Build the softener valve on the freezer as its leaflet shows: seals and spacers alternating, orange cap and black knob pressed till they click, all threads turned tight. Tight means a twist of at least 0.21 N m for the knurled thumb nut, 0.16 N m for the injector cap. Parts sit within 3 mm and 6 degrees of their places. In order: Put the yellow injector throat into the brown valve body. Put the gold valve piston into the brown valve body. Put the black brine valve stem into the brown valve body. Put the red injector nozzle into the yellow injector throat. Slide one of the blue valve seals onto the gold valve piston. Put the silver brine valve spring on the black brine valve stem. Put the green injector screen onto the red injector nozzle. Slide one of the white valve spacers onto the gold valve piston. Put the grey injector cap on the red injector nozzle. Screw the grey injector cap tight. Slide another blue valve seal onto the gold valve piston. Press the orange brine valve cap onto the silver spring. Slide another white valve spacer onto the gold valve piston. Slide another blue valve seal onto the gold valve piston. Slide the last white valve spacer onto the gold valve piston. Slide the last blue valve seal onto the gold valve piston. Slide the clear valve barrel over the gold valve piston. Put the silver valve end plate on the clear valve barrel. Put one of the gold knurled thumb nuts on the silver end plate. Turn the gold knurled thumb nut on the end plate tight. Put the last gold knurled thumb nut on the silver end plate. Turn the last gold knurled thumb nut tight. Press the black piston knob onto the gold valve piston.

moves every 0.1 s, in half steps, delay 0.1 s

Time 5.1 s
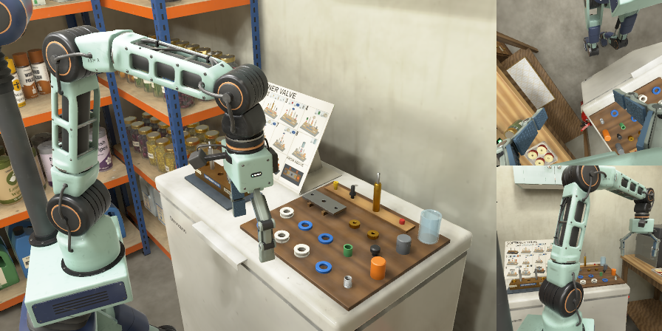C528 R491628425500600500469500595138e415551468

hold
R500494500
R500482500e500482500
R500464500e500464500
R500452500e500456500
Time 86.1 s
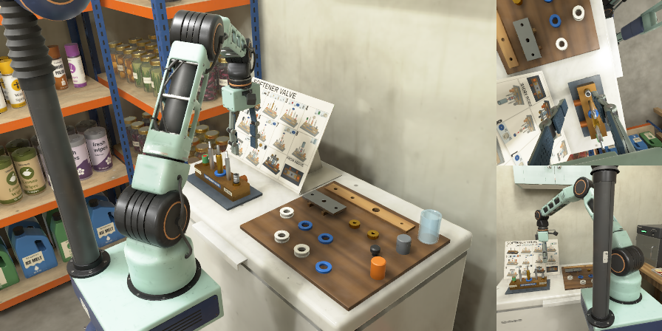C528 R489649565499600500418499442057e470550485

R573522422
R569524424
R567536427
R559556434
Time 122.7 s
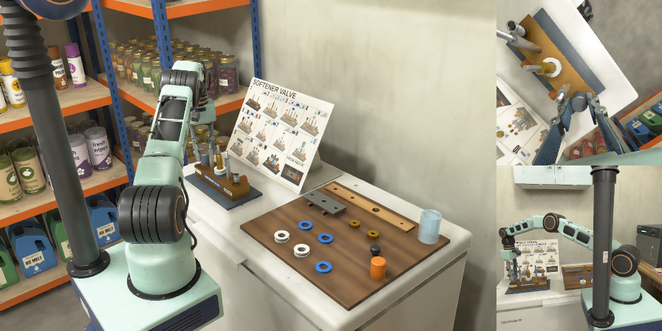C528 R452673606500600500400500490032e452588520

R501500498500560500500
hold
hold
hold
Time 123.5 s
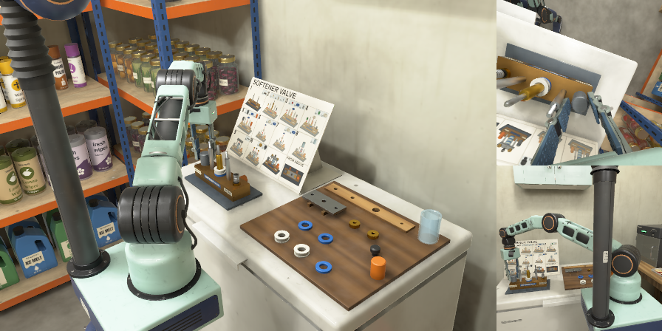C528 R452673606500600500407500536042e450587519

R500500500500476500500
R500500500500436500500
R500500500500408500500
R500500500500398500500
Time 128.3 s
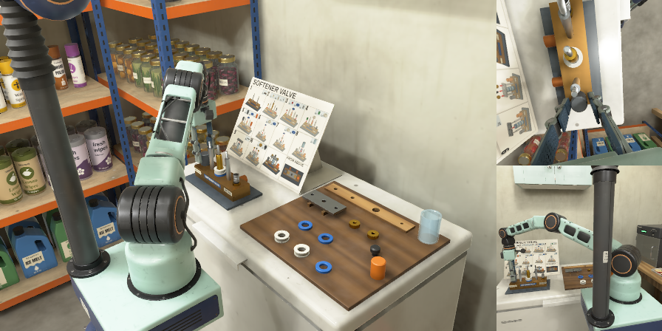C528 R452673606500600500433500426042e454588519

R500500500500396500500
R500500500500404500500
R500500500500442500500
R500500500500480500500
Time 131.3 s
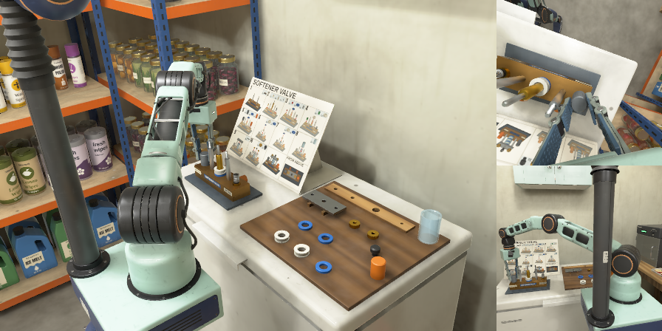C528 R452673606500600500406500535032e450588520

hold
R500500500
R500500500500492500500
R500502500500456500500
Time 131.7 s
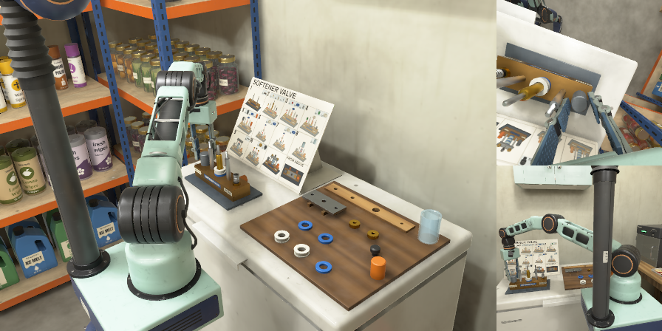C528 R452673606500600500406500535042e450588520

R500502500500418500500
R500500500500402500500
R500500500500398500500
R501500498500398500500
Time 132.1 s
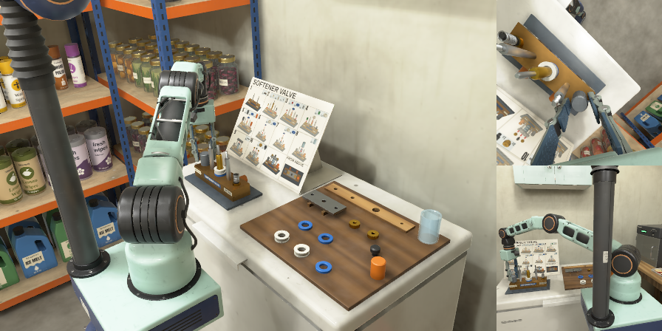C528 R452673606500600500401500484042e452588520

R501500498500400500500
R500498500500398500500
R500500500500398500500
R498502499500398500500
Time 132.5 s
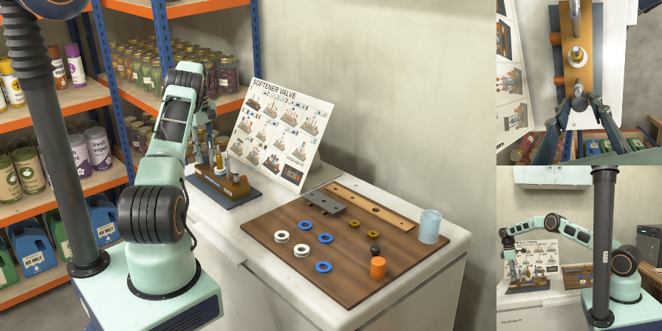C528 R452673606500600500441500420042e454589520

R500500500500406500500
R500500500499440502500
hold
R500500500500498500500
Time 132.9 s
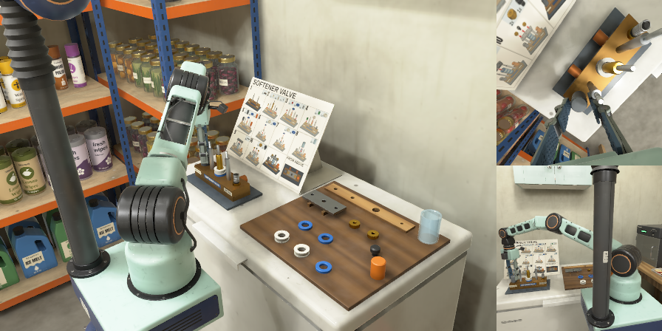C528 R452673606500600500501500400042e456589520

hold
R500498500502500501460
R499500502502500501460
R500500500500500500460
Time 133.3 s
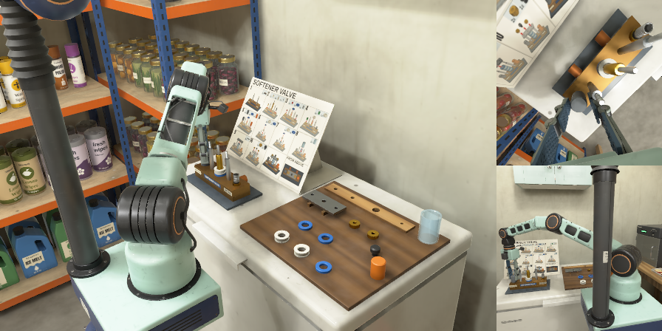C528 R452673606500600500502500400041e457589519

hold
hold
hold
R500500500498508499500
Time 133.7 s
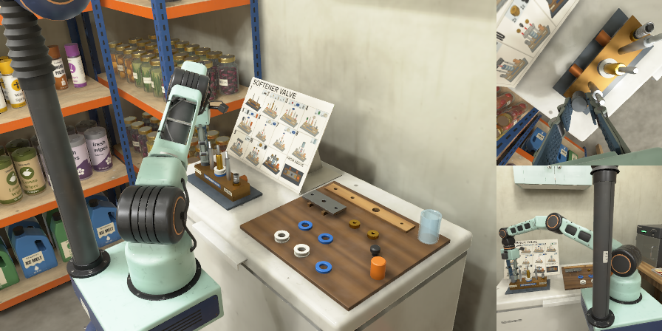C528 R452673606500600500503500400032e457589519

R500502500498544499500
R500502500500582500500
R500502500498600499500
R500502500498602499500
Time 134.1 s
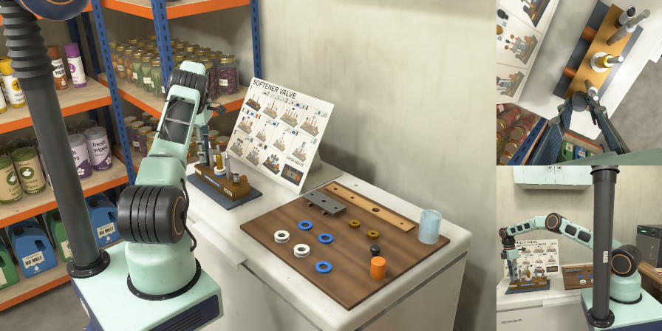C528 R452673606500600500471500404032e456588519

R500502500498602499500
R500502500498602499500
R500502500500604500500
R500502500500604500500
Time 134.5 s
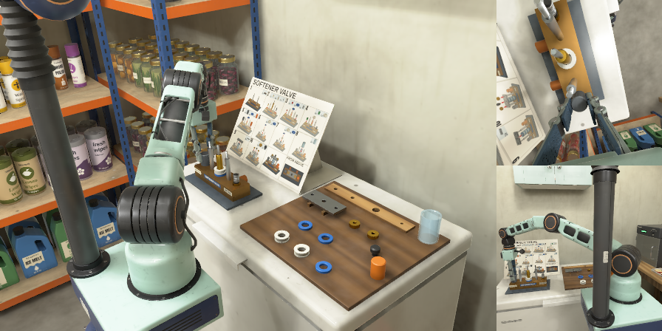C528 R452673606500600500412500453032e453588520

R500502500498600499500
R500502500498594499500
R500502500500558500500
hold
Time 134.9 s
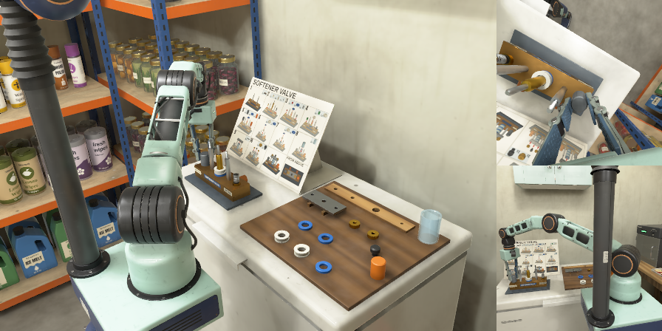C528 R452673606500600500404500527032e450588520

hold
R500502500500500500500
R500502500500500500510
hold
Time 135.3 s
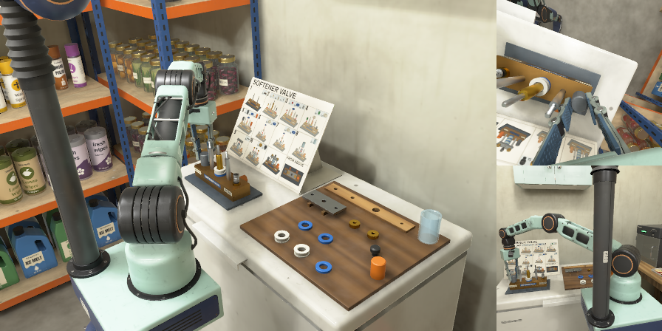C528 R452673606500600500406500535032e450587520

R500500500
hold
R500498500500494500500
R500500500500458500500
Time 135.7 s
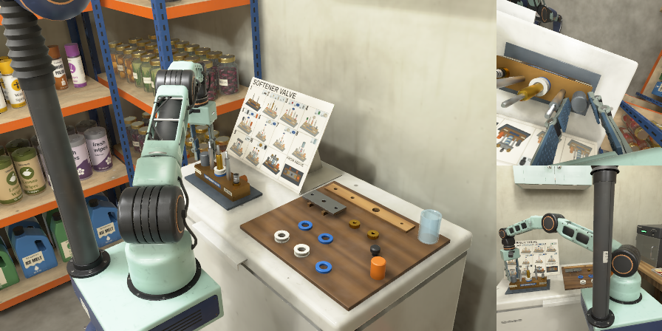C528 R452673606500600500406500535042e450587520

R500500500500418500500
R502500501500402500500
R502500501500398500500
R501500498500398500500
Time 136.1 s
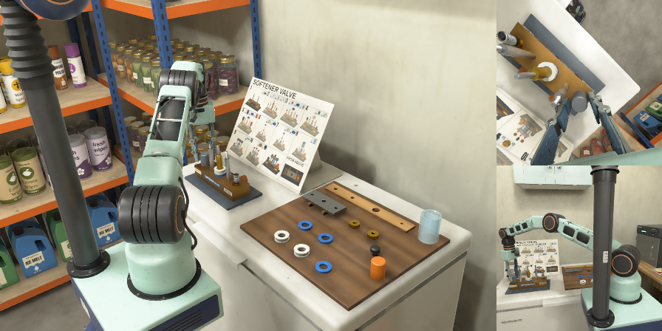C528 R452673606500600500401500484042e452588520

R500500500500398500500
R500500500500398500500
R500502500500398500500
R500500500500396500500
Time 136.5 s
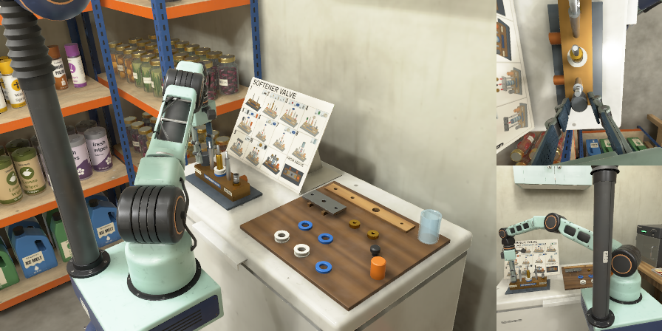C528 R452673606500600500440500420042e454588520

R500500500500404500500
R500500500500442500500
R500500500500480500500
hold
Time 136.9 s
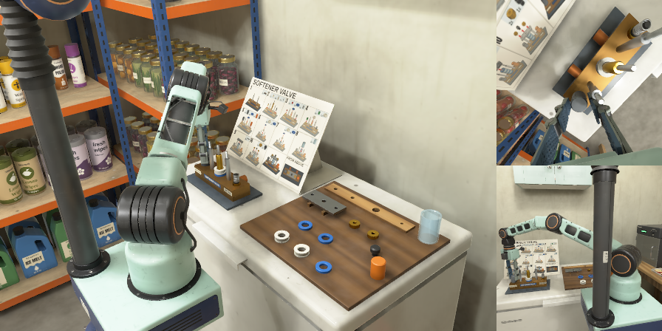C528 R452673606500600500501500400042e456589520

R500500500
R500500500500500500460
R500500500500500500460
R500500500500500500460
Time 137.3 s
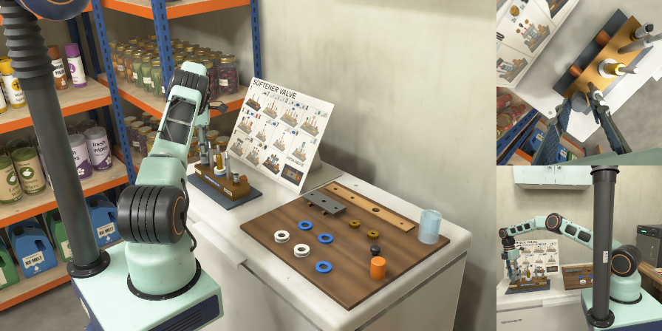C528 R452673606500600500503500400035e456589520

hold
hold
hold
R498500499500508500500
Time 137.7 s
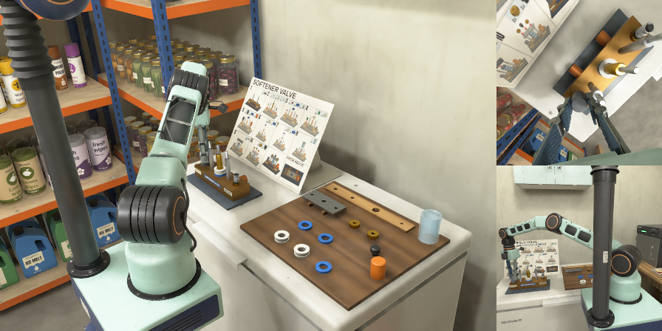C528 R452673606500600500503500400032e456589520

R498500499500544500500
R498500499500582500500
R498500499500598500500
R500500500500602500500
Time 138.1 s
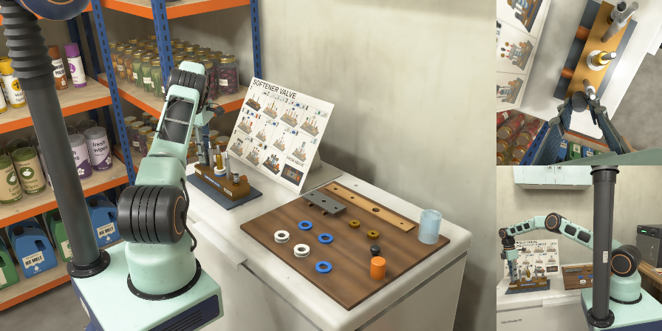C528 R452673606500600500461500408032e455589520

R500500500500602500500
R500500500500602500500
R500500500500604500500
R500500500498602499500
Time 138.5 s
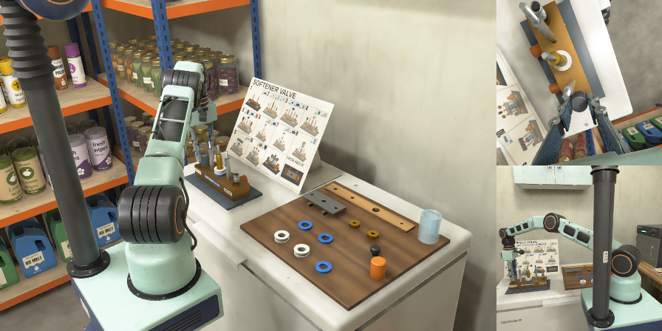C528 R452673606500600500407500462032e453588520

R500500500498602499500
R500500500500594500500
R500500500500558500500
hold
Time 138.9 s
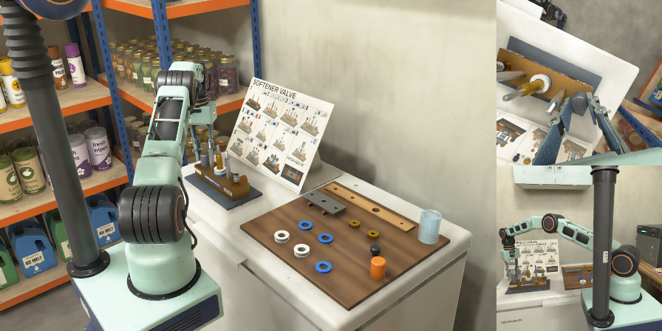C528 R452673606500600500405500532032e450588520

R500500500500504500500
hold
hold
R500500500500498500510
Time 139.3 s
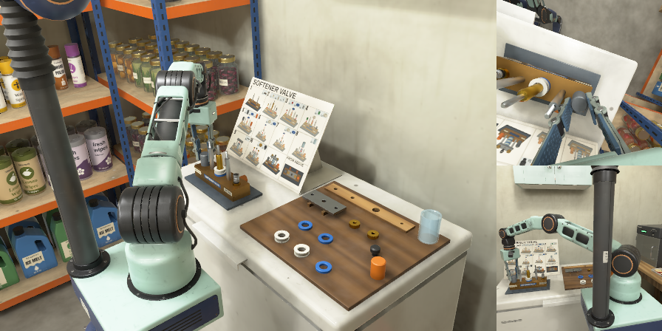C528 R452673606500600500407500536032e450588520

R500500500500498500509
hold
hold
R500500500500494500500
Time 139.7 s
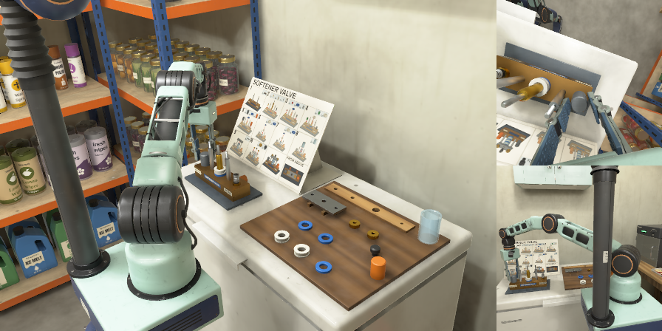C528 R452673606500600500406500535042e450588520

R500500500500458500500
R500500500500418500500
R503500500500400500500
R503500500500398500500
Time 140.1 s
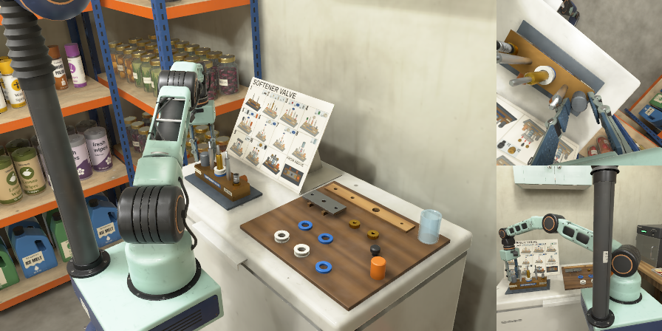C528 R452673606500600500400500494041e451588520

R500500500500398500500
R498500499500398500500
R500500500500398500500
R502500501502400501500
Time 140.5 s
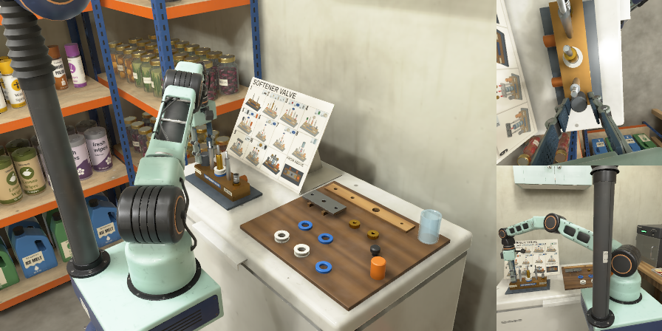C528 R452673606500600500433500425041e454589520

R500500500502398501500
R500500500500404500500
R500500500500440500500
R498502499500480500500
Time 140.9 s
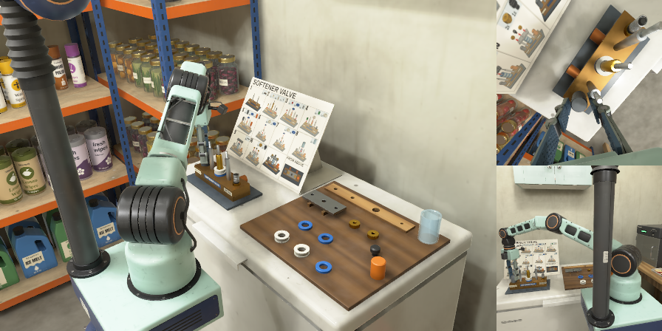C528 R452673606500600500499500400041e456589520

hold
hold
R500500500500500500460
R500500500500500500460
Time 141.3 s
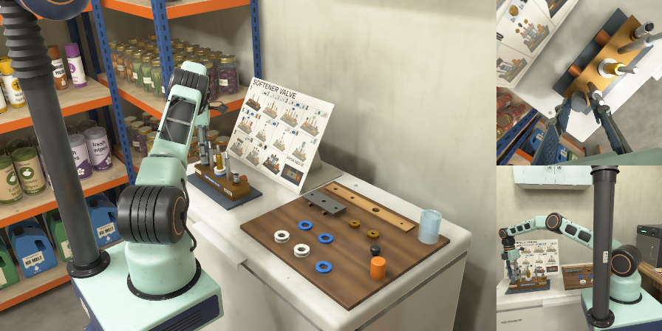C528 R452673606500600500502500400041e457589519

R500500500500500500460
R500500500500500500464
hold
hold
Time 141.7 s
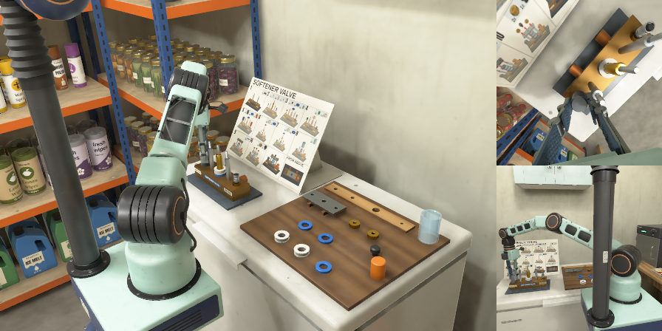C528 R452673606500600500502500400033e457589519

R501500498500506500500
R501500498500538500500
R501500498498572499500
R500500500498588499500
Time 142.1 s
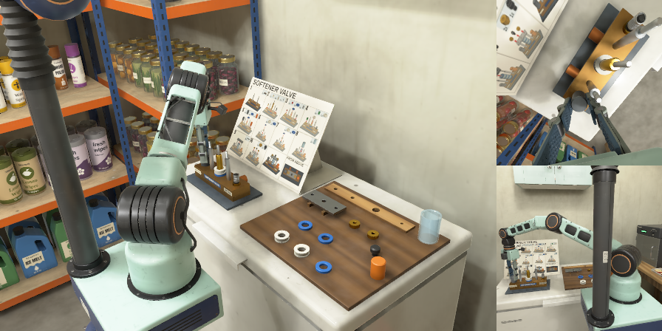C528 R452673606500600500483500402032e456588519

R501500498500590500500
R501500498500592500500
R501500498498588499500
R501500498498578499500
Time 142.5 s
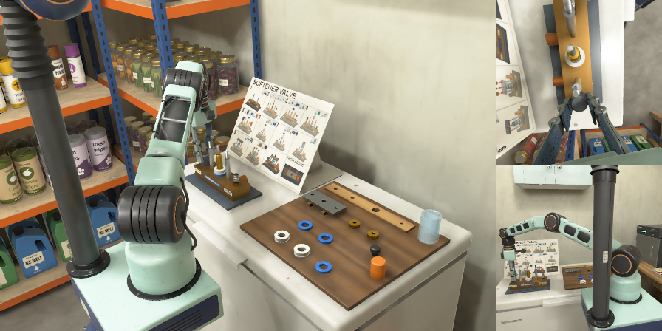C528 R452673606500600500424500435032e454588519

R501500498500568500500
R501500498500554500500
R501500498500542500500
R499500502500522500500
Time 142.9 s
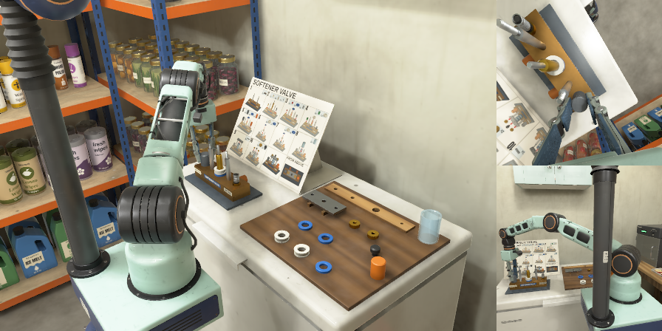C528 R452673606500600500403500476033e452587519

R499500502499508502500
hold
hold
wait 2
R500500500500510500500
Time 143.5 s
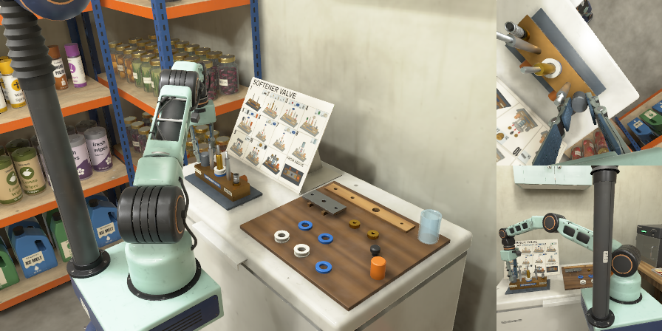C528 R452673606500600500402500482032e452588520

R500500500500518500500
R500500500500516500500
hold
hold
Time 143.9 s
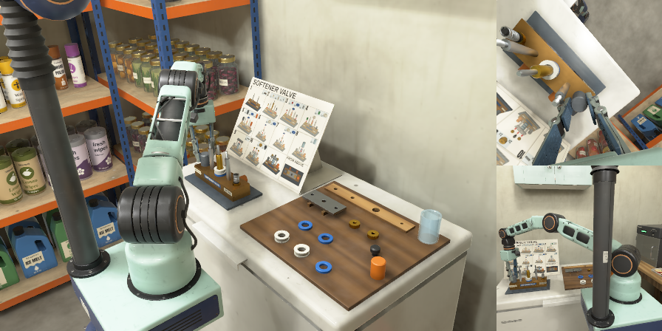C528 R452673606500600500401500489032e451588520

R500500500500506500525
hold
hold
hold
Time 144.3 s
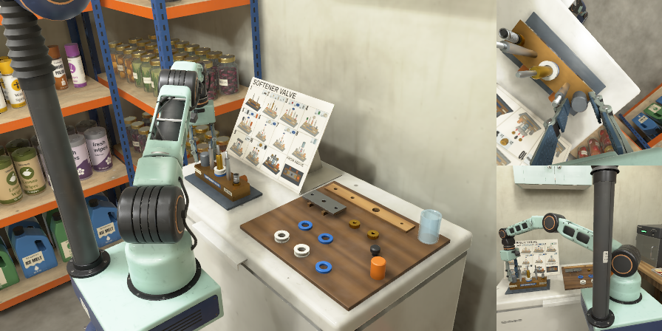C528 R452673606500600500400500491052e451588520

R500498500
R500482500
R500458500
R500432500500496500500
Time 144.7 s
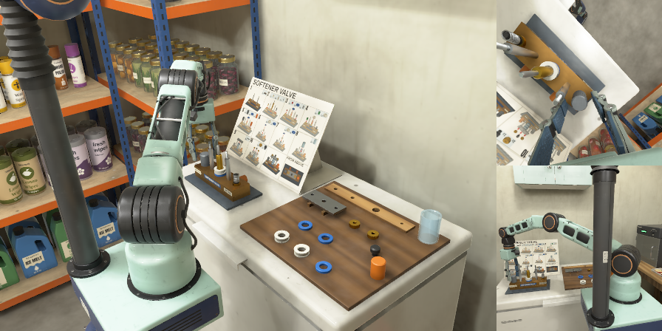C528 R452671606500600500400500491057e451587519

R500412500500494500500
R502402497500492500500
R509402491499490502500
R525420471497490500500
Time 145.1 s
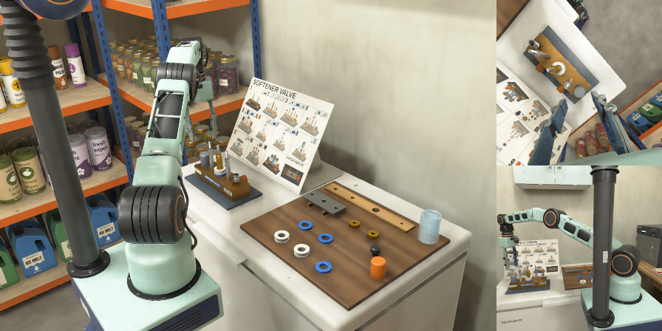C528 R453651605500600501401500486057e451583517

R546440449498490499500
R560472432500488500500
R567498423500488500500
R567518423499490502500
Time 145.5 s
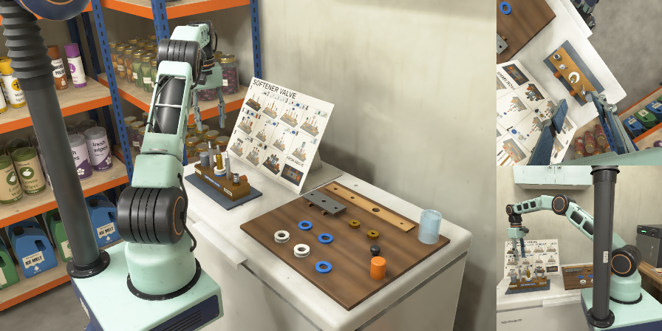C528 R463641594500600501403500478057e456568508

R567522423499490502500
R569522424498490499500
R570522422498488499500
R567522423498488499500
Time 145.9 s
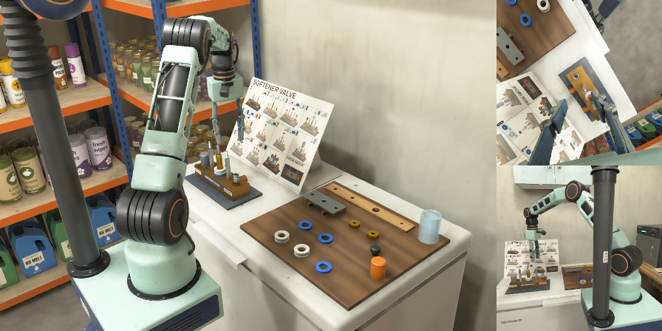C528 R478646577500600501405500470057e463554494

R567522423498490499500
R567522423499490502500
R566522424499490502500
R569524424498490499500
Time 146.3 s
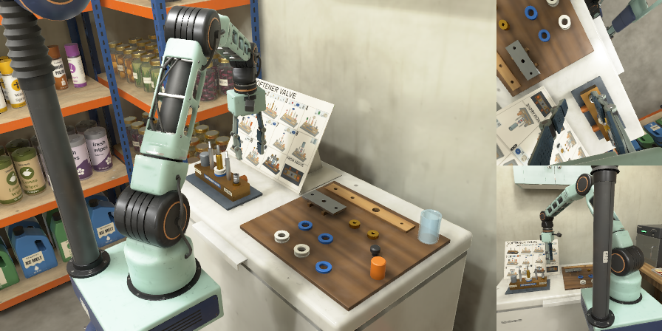C528 R493651559499600500407500462057e469547483

R566522424498490499500
R566522424498488499500
R568522425500488500500
R568524425500490500500
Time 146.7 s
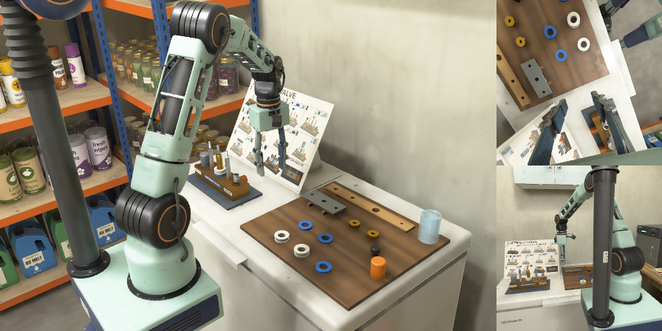C528 R508656542500600500411500454057e473544474

R566528424498490499500
R561540428498490499500
R555552436500490500500
R544568452500490500500
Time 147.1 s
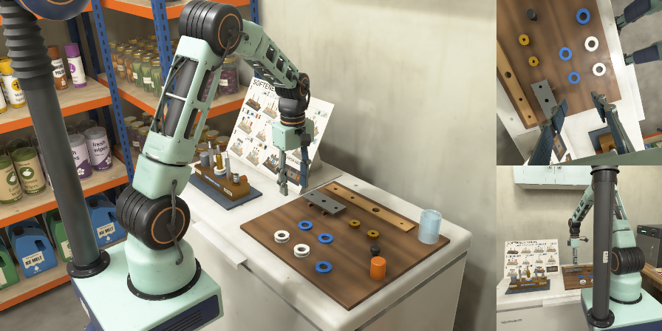C528 R522664526500600500415500447057e479543468

R528576471498492499500
R512566486498494499500
R505546493
R501522498
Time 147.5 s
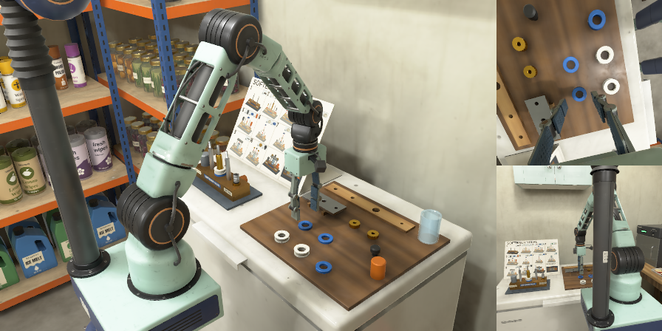C528 R527678520499600500418499442057e487548470

hold
hold
hold
hold
hold
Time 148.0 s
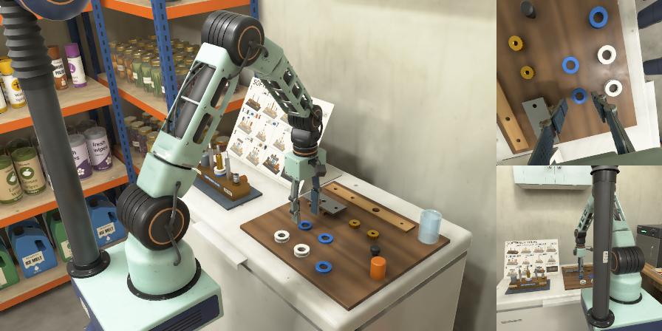C528 R527680520500600500418500442057e488549471

hold
R500514500
R500530500
R500534500
R497528500
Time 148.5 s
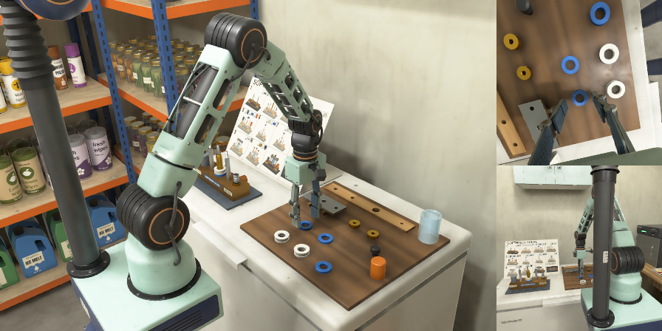C528 R527684520500600500418500442057e489551472

R497516500
hold
R500500500
hold
R500500500500500500460
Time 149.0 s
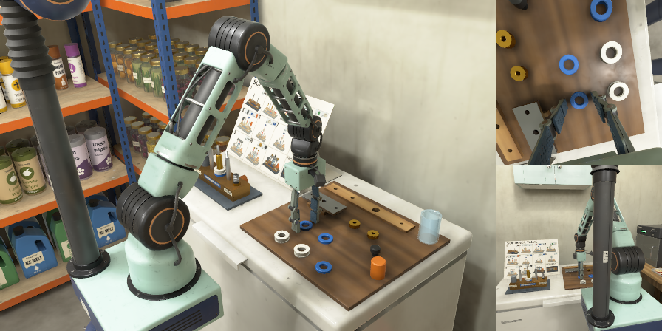C528 R527687520500600500418500442057e491553474

R500500500500500500460
R500500500500500500460
R500500500500500500460
R500500500500500500490
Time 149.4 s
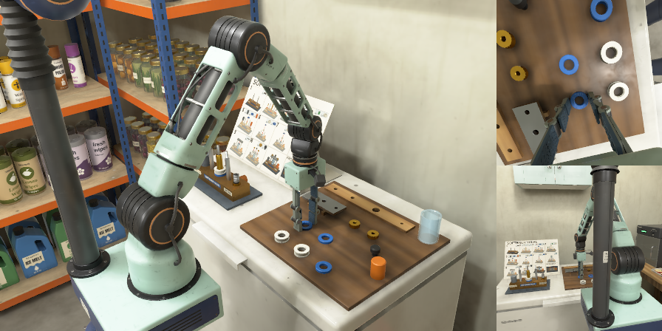C528 R527687520500600500418500442039e491553474

R500500500500500500490
R500498500500500500490
R499482502
R497460505
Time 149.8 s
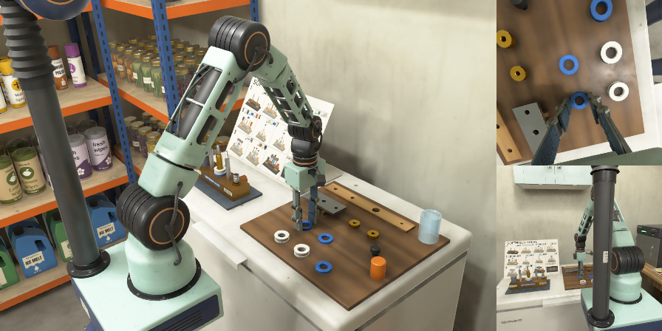C528 R527687520500600500418500442038e491552474

R489436512
R478422524
R465422539
R452430554
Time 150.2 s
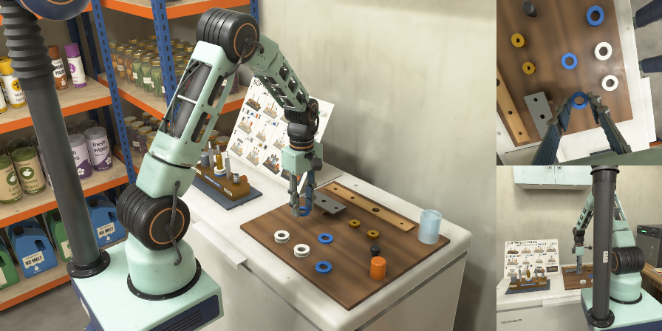C528 R524674523500600500418500443038e485547470

R440446563
R436458570
R433466573
R433472573
